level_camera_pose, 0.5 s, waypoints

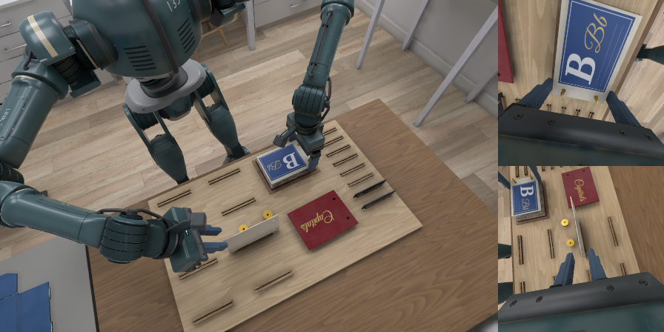R -112 567 149, 53 82 19, 42 -6 -91, 26. L 100 650 413, 1 100 0, -42 0 91, 99. Base. Camera 700, -7 86 50, 100 8 0
R472642287553582519542494409026 L525663353501600500458500591099 B500500500

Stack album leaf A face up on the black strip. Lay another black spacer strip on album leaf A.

L525662353501600500458501591110
